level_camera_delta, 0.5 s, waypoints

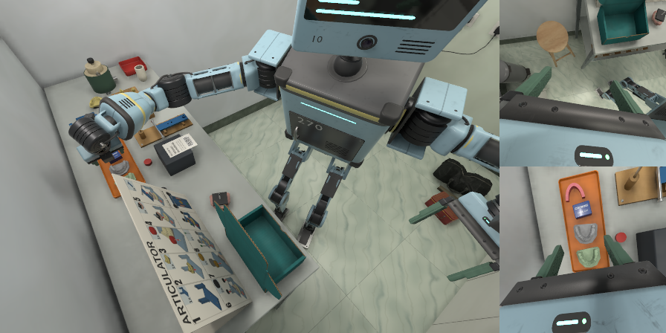R -478 654 528, -29 88 37, 78 0 63, 76. L 389 498 169, -49 86 -12, -24 0 97, 110. Base. Camera 781, 1 80 60, 100 -1 0

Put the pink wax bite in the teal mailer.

R501509500500507500500 L500500500 B500500500
